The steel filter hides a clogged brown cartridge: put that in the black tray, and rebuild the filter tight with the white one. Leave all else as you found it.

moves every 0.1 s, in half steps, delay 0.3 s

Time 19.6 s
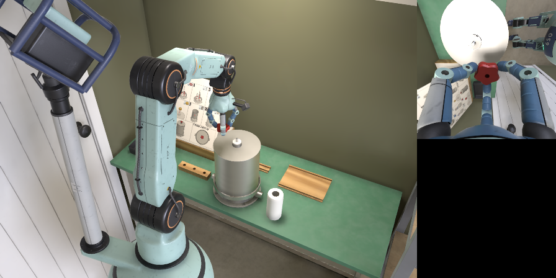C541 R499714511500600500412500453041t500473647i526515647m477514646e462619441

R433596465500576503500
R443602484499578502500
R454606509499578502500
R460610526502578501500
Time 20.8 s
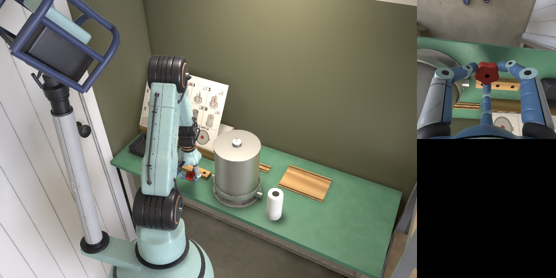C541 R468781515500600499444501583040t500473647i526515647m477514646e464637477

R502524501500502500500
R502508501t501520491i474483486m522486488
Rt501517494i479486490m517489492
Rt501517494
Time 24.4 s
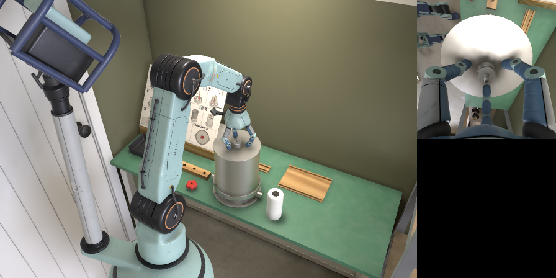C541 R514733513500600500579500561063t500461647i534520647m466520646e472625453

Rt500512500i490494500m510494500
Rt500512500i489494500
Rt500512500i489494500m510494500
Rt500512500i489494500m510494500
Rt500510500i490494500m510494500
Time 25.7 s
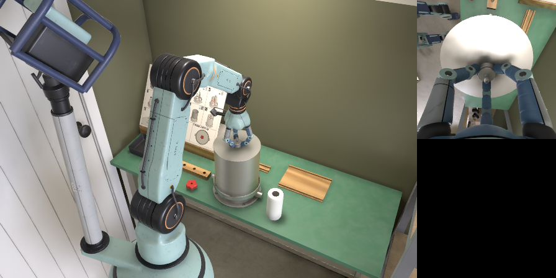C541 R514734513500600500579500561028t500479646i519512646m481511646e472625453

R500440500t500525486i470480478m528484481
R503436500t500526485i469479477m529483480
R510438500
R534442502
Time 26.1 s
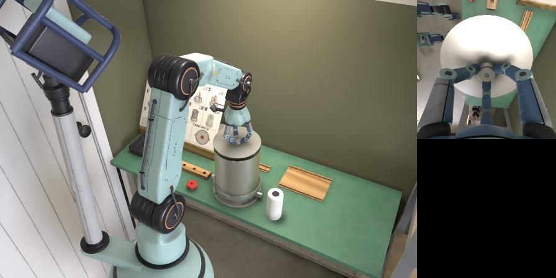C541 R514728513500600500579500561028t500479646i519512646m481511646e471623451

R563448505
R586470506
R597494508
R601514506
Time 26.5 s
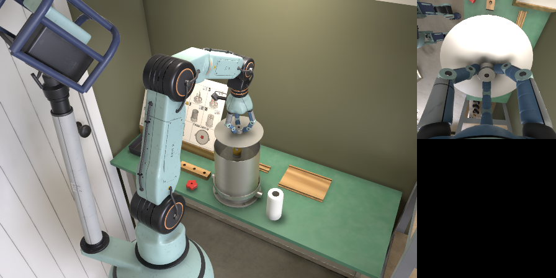C541 R518715513500600500579500561027t500479646i519512646m481511646e469622448

R599526506
R593536507
R590544507
R584554505
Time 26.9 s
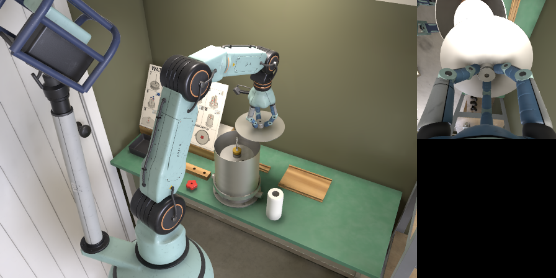C541 R538713515499600500579501561027t500479646i519512646m482511645e480627455

R581560505i470478476m528482480
R574564504
R570570503
R564578504
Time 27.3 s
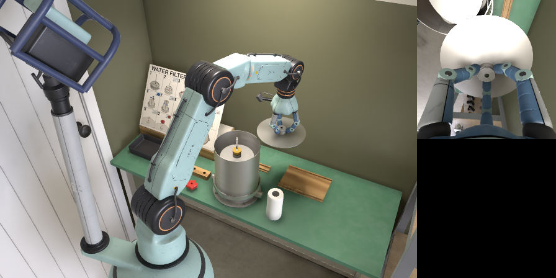C541 R558723516499600500579501561027t500479646i519512646m482511645e494638462

R559582504
R551584504
R544588503
R536590504
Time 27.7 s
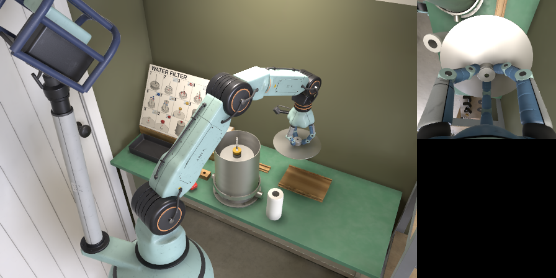C541 R573739516499600499579501561027t500479646i519512646m481511645e507651468

R529594503
R523596501
R517598501
R509590502
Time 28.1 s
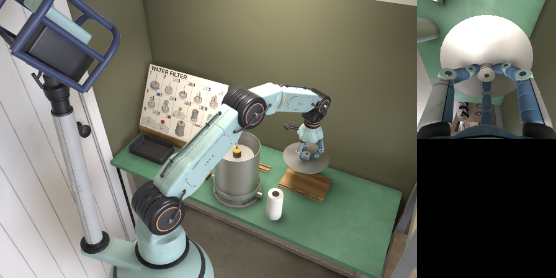C541 R583759517499600499579501561027t500479646i519512646m481511645e517666471

R504580501
R500558500
R497538500
R499516502
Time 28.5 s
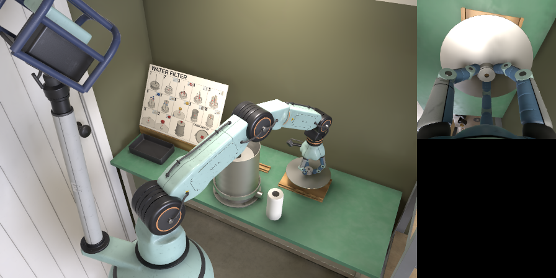C541 R588778517499600499579501561027t500479646i519512646m481511645e523680474

R500502500
hold
hold
R500502500t500514494i484487491m515490492
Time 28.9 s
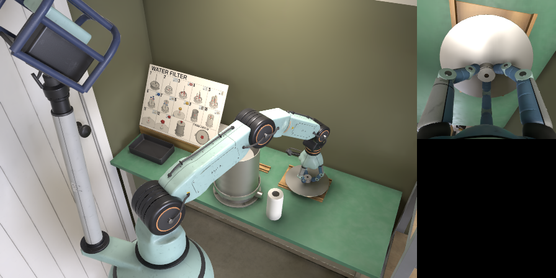C541 R588790517500600500579500561027t500478646i519511646m481511645e525687475

Rt500499500i499500500m501500500
R498500499t500498500i502501500m498501500
R498496499t500496500i503502500m497502500
R500482500t500490500i509505500m491505500
R500462500t500478500i521512499m478512500
R497434500t500470500i528515499m472516500
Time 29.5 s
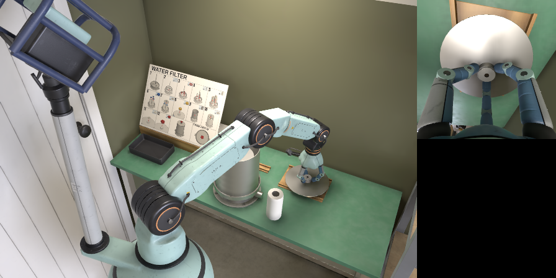C541 R588790517500600500579500561033t500476646i521513647m479512646e525687475

R494412501t500465500i531517499m468518500
R487398500t500463500i532518500m470517501
R480390499t500477500m478513500
R468388497
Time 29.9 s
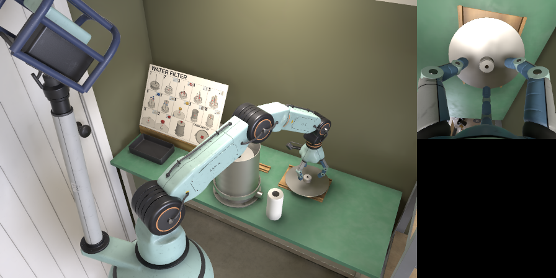C541 R588779517500600500579500561086t500449647i544525647m456525647e523681474

R457392498t500497499
R446398497
R434404495
R421412495
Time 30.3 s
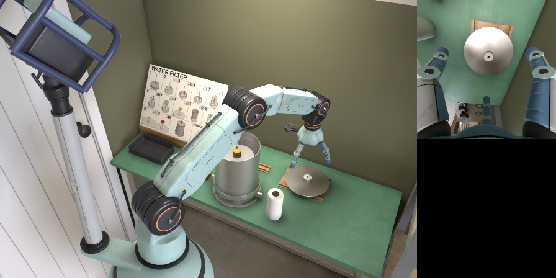C541 R582756517500600500579500561142t500420647i571541647m430541647e517665471

R413422495
R404434493
R399448494
R391460493
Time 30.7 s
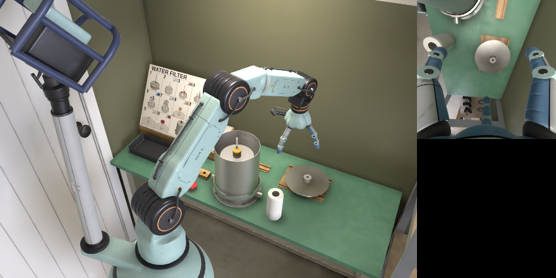C541 R569738516500600500579499561142t500418646i571541647m429541647e504647466

R386470494
R386484494
R387498492
R397512493
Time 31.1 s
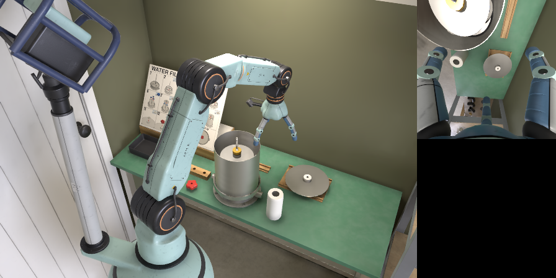C541 R547726515501600500579499561142t500418646i571541647m429541647e487633460

R411524494
R440530497
R467530499
R487518500
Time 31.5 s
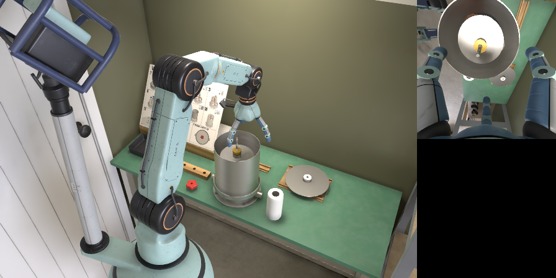C541 R521725514501600500579499561142t500418646i571541647m429541647e474625453

hold
R500500500
hold
hold
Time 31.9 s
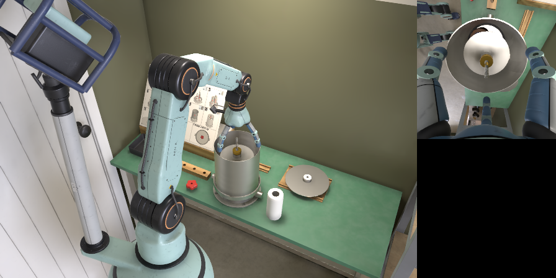C541 R514730513500600500579500561142t500418646i571541647m429541647e471624452

Rt500495498i504502498m496502498
Rt500486492i512507492m487507492
Rt500478485i520512486m480511486
Rt500479483i520512484m480512484
Ri514508488m486508488
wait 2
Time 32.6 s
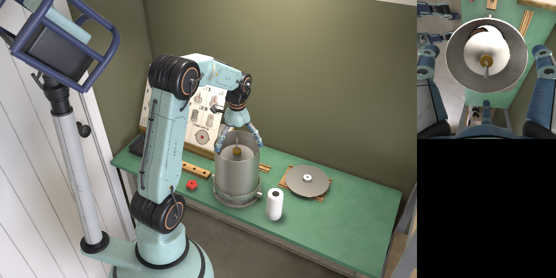C541 R514730513500600500579500561142t500404638i582547640m418547640e471624452

hold
R500512500
R500526500
R500540500
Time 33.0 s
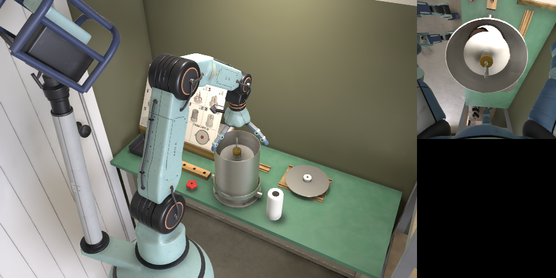C541 R514730513500600500579500561142t500392628i594554630m405555629e471624452

R501546498
R501540498
R500528500
R500516500
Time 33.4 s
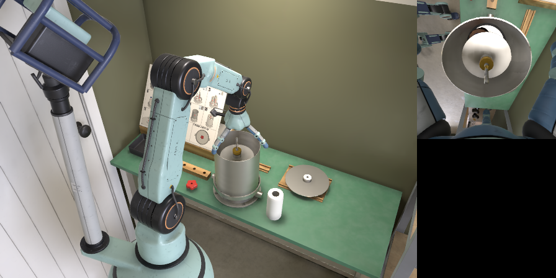C541 R514735513500600500579500561142t500392628i594554630m405555629e473625454

hold
hold
hold
Rt500513511i489493508m512493508
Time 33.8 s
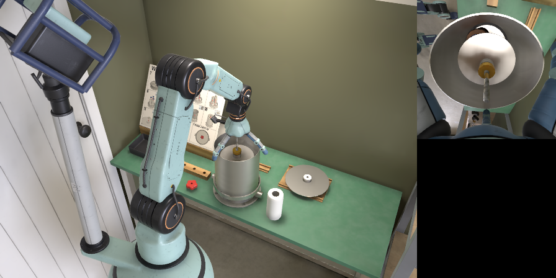C541 R515742513500600500579500561142t500392628i594554630m405555629e475627457

hold
Rt500512510i489494508m511494508
Rt500511508m510494508
Rt500499499i499500501m509495508
Rt500506503i490494506m507496504
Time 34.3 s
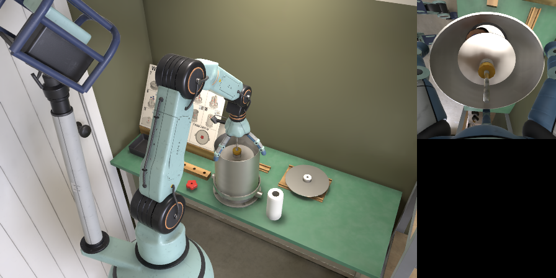C541 R515742513500600500579500561142t500402636i586549636m413550635e475627457

R500502500t500521507i471483512m525485509
Rt500536511i452472513m544475511
R500492500t500539511i447469511m549472510
R500470500t500538510m548472509
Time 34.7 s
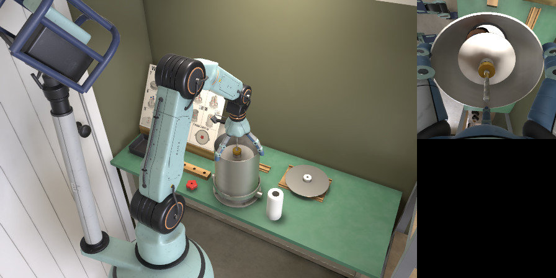C541 R515742513500600500579500561142t500405638i584548637m418547639e475627457

R502440501i448470510
R502410501
R500390500
R500384500
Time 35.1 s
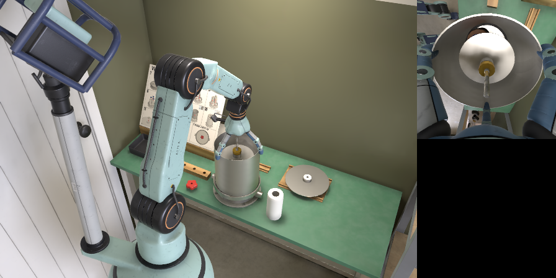C541 R515739513500600500579500561142t500408640i582547638m420547639e474626456

R500388500
R500394500
R500394500
R500394500
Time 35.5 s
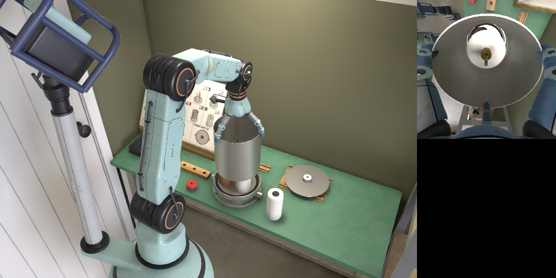C541 R515717513500600500579500561142t500408640i582548638m420547639e469622448

R500396500
R500394500
R505398497
R517410488
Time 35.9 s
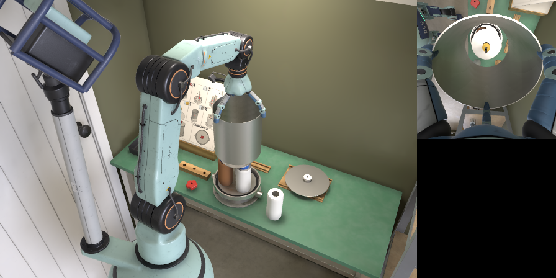C541 R515695513500600500579500561142t500408640i581548638m420547639e465620443

R540438474500498500500
R567470457500496500500i449469510
R583500444500496500500
R585520441498494499500
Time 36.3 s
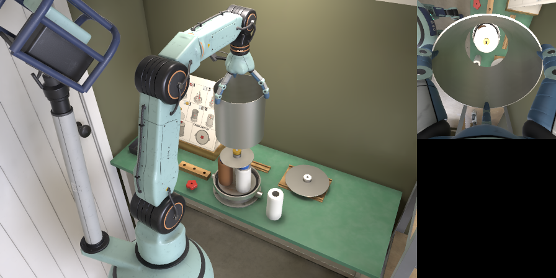C541 R517676511500600500579500561142t500408639i582547638m420547639e465620442

R585534441498492499500
R584542442498492499500
R583546444500492497500
R580550444500490497500
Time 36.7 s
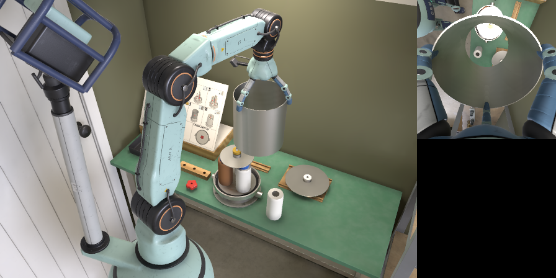C541 R532677501499600500577500564142t500408639i582547638m420547639e469620442

R577552444500490497500
R575554448498488499500
R576554449498488499500
R576554449501488498500
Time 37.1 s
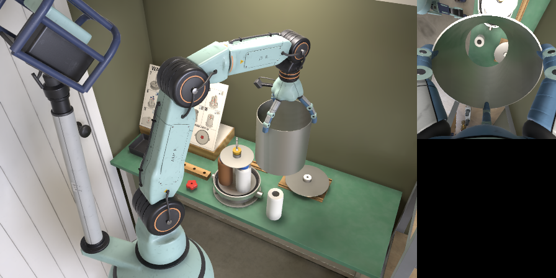C541 R552689487499600500571500570142t500408639i582547638m420547639e477622443

R575558448501488498500
R572560448500488497500
R573560449500490497500
R572560451498490499500
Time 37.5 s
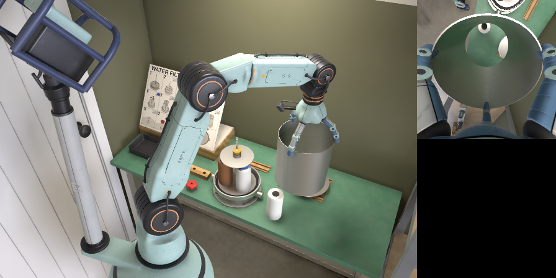C541 R569703476499600500564500577142t500408639i582547638m420547639e488627444

R571562452498490499500
R571564452500490497500
R571564452500490497500
R567564454501492498500i448468510m546472510
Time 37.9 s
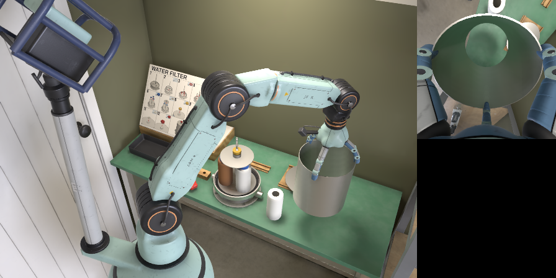C541 R585717465499600500558501582142t500407639i582547638m420546639e502634443

R565568456501494498500
R565570456500494497500
R559570460500496497500
R549570466
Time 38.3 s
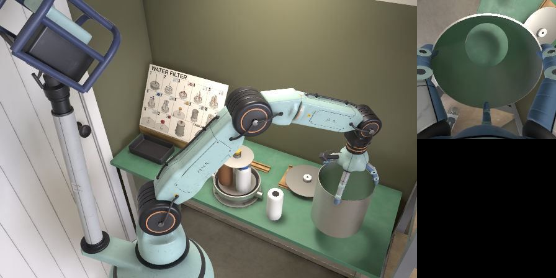C541 R600733454499600500552500586142t500408639i582547638m420546639e517645441

R533560476
R516546490
R503524500
R497506503
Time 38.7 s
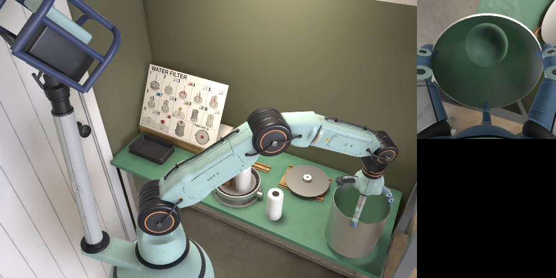C541 R612749445499600500549500587142t500407639i582547638m420546639e529659437

R497500500500498500500
R497500500
hold
R497504500t500519507i474484510m523486509
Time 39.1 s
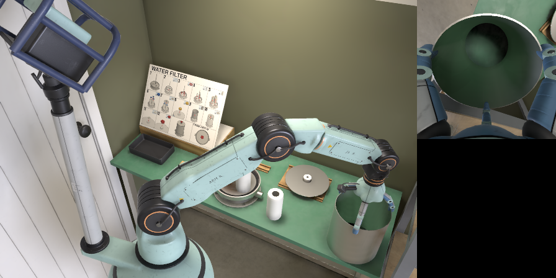C541 R614755445500600500549500587142t500407639i582547638m420546639e532663437

Rt500501500i500500501m500500501
R497502500t500498499i502501499m498501499
R497500500t500496497i503502498m497502498
R497488500t500488490i509505494m491505494
R500470500t500484487i512507491m488507492
R500456500t500489491i509505493m490506492
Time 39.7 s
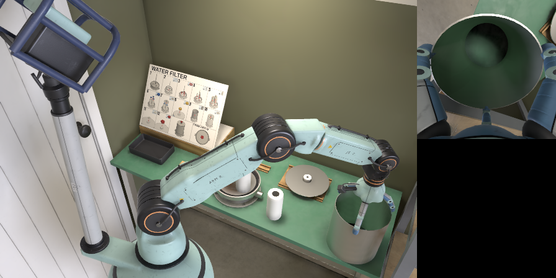C541 R614755445499600500549500587142t500406638i584549637m417548638e533664437

R500454500t500496497i504502497m496502496
R500466500m500500499
Rt500499499
hold
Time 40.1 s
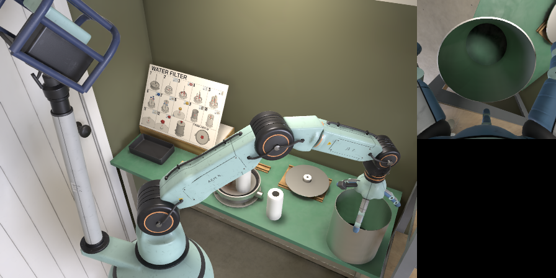C541 R613749445500600500549500587142t500392628i595555629m405555629e531661437

R500500500
hold
R492498506t500512510i488493508m511494508
R478496518
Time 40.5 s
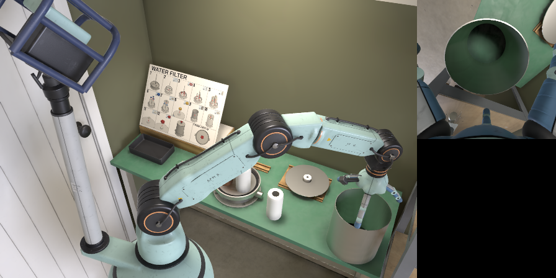C541 R613745445500600500549500587142t500392627i596555629m407554630e530660436

R456490534500502500500t500512510m511494508
R436484549500504500500t500512508i491495506m509495506
R421480561500506500500t500511508i490494508m511494508
R411476567500508500500t500511507i491495507m510494507
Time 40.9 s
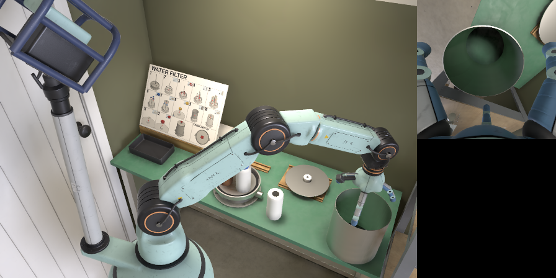C541 R611745446500600500549500587142t500400635i587550635m414550636e529658437

R406474570500510500500t500509504i491495506m509494505
R406474573500512503500t500509502i491494504m510494502
R406474573500514503500t500507501i491495503m510494501
R407474571500516503500t500504500i490494501m511494500
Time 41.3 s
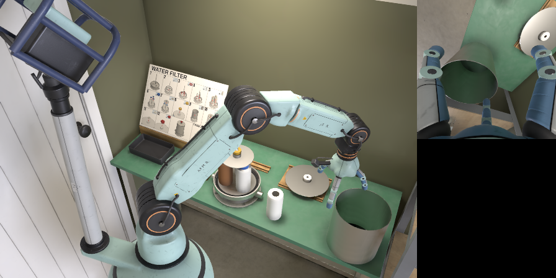C541 R595741459501600500553500585142t500414645i577544643m425543644e516645443

R407472571500516503500t500503500i489494500m510494500
R406472573500516500500t500508500i490494500m504498500
R407474571500516500500t500509500i496498500m504498500
R406476570500516503500t500509500i496498500
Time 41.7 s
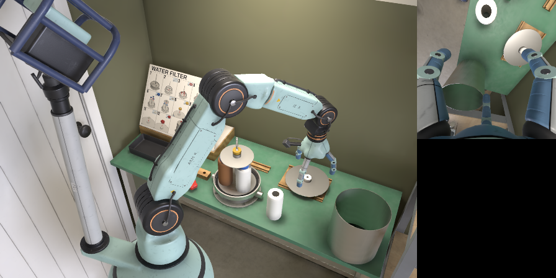C541 R572734477500600500563500578130t500424647i563537647m440534647e501635448

R406476573500516503500t500504500i499499500m501499500
R407476571502514501500t500506501i485491501m514492501
R407480571502512501500t500501500i498499500m501499500
R404484571500512503500t500501500i499500500m501500500
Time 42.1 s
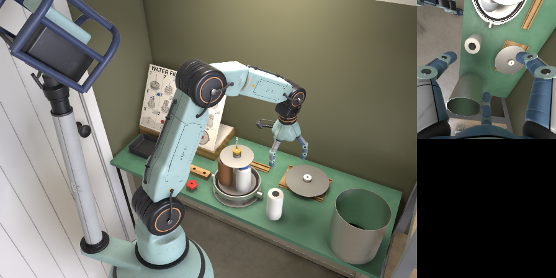C541 R552729493501600499572500570113t500435647i556532647m445532647e488629451

R409490570500508503500t500500499i505503499m495503499
R421498561502506501500t500501499
R440516547
R466538529
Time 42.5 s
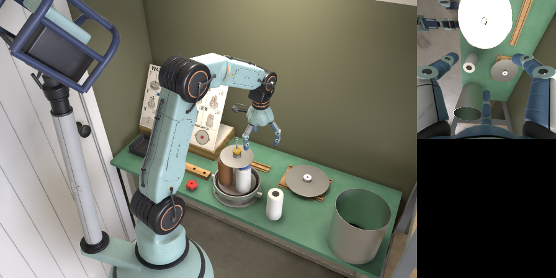C541 R531725508501600499578500563105t500437647i551530647m449530647e478626452

R483558514500500503500
R495570503
R500566500
R501552498
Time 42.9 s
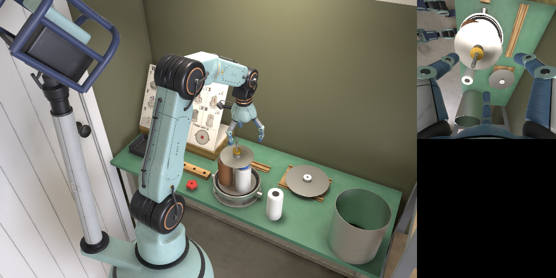C541 R520730517501600500579500561108t500438646i554531646m447531646e475626456

R500534500
R500516500
hold
hold
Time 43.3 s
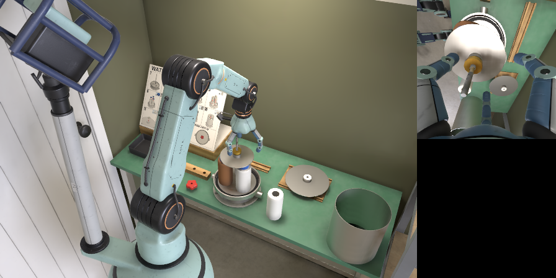C541 R520743518500600499579500561108t500438646i554531646m447531646e478630461

hold
R505498504
R509498508
R511500509
R515500507
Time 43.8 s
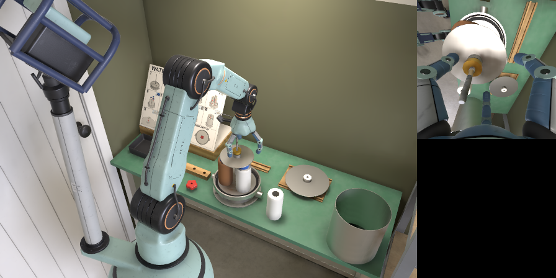C541 R520744518500600500579500561108t500438646i554531646m447531646e479630462

R528500497
R542500490
R546500504
R541500523t500505501
